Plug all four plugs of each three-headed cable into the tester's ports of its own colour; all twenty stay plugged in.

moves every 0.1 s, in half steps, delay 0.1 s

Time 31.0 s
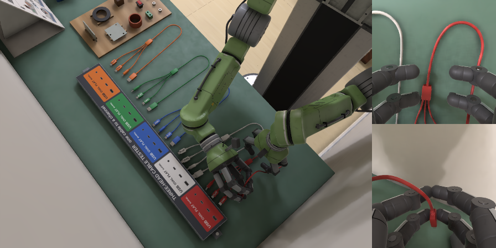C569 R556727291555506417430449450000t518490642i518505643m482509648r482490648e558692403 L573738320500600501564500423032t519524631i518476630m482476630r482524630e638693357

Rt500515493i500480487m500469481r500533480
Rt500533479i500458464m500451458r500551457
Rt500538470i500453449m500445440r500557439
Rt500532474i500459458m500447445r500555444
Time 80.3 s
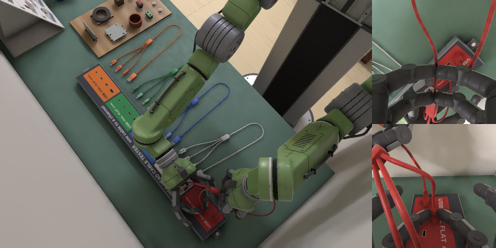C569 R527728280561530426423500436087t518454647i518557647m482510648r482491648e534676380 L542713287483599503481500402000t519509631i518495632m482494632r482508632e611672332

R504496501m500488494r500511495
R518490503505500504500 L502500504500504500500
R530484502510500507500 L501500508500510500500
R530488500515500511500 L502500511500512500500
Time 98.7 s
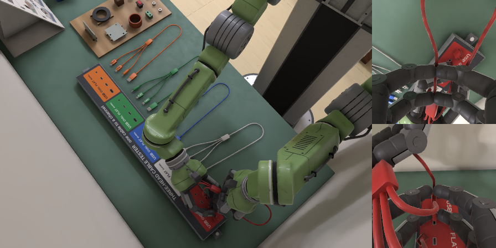C569 R532727280557545431423500436003t518490644i518508645m482510647r482491647e540676383 L542712286484599505469500405000t519508631i518496631m482494632r482507632e610670331

Rt500531480i500460467m500456465r500545464
Rt500534475i500457458m500450454r500550453
Rt500526481i500464469m500456464r500545463
Rt500520486i500471478m500462473r500538472
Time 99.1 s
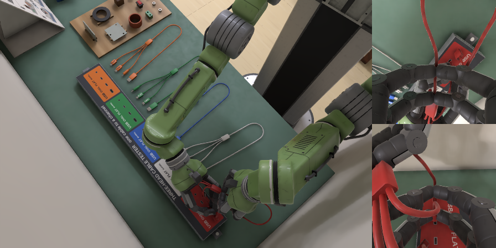C569 R532727280557545431423500436000t518495642i518504642m482508645r482493646e540676383 L542712286484599505469500405000t519508631i518496631m482494632r482507632e610670331

Rt500513491i500478486m500469481r500531480
R502498501t500507495i500487492m500477487r500523487
Rt500500499i500496498m500486494r500514493
Rt500494503i500506503m500496499r500505499
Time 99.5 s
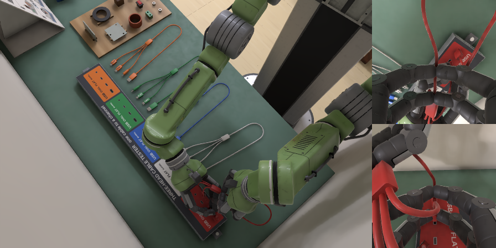C569 R532727280557545431423500436000t518494642i518505642m482509646r482492646e540676383 L542712286484599505469500405000t519508631i518496631m482494632r482507632e610670331

Rt500494503i500507504m500496499r500504499
Rt500495502i500506503
Rt500499501i500502501
Rt500507498i500491496m500488495r500513494
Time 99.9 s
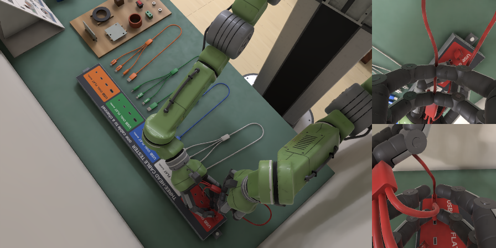C569 R532727280557545431423500436007t518488644i518511646m482510647r482491647e540675383 L542712286484599505469500405000t519508631i518496631m482494632r482507632e610670331

Rt500524488i500469480m500467479r500534478
Rt500535476i500455461m500452459r500548458
Rt500533474i500458459m500450453r500550452
Rt500530475i500459460m500451454r500549453
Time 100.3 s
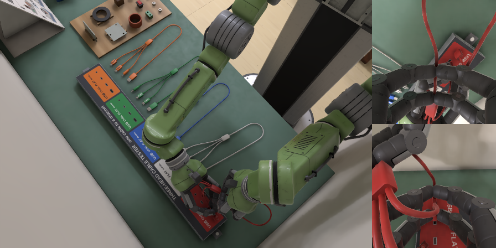C569 R532727280557545431423500436000t518495642i518504642m482508646r482492646e540675383 L542712286484599505469500405000t519508631i518496631m482494632r482507632e610670331

Rt500525479i500463467m500455461r500545461 L504500501500506500500
R502500504t500520485i500469476m500460470r500540470 L508500499500516500500
R502502504t500514490i500477483m500467478r500533478 L510500497500520500500
R502502504t500508495i500485491m500475486r500526486
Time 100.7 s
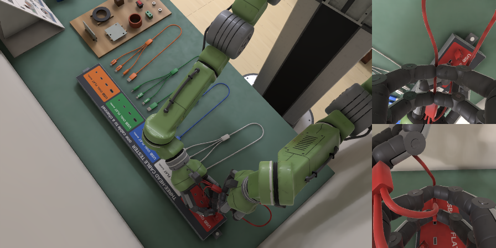C569 R532727280557545431423500436000t518495641i518504642m482508646r482492646e540676383 L543712286484599506463500407000t519508631i518496631m482494632r482507632e610670330

Rt500502498i500495497m500483492r500517492
Rt500515490i500477485m500467478r500533478
Rt500530477i500461463m500451455r500549454
Rt500535472i500456455m500448446r500552445
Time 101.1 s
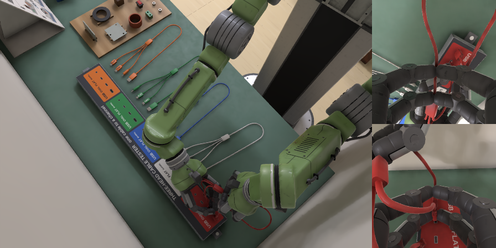C569 R532727280557545431423500436000t518494641i518504641m482509646r482492646e540676383 L543712286484599507460500408000t519508631i518496631m482494632r482507632e610670330

Rt500535473i500456456
Ri500455456m500448447r500551446
Rt500534473i500454456r500551447
Rt500534473i500453455
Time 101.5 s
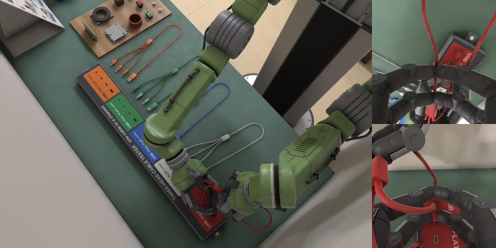C569 R532727280557545431423500436000t518496641i518505641m482508645r482493645e540676383 L543712286484599507460500408000t519508631i518496631m482494632r482507632e610670330

Rt500534473
Rt500535473i500452453
hold
hold
hold
Rt500536471i500451452
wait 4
R504500498510494510500
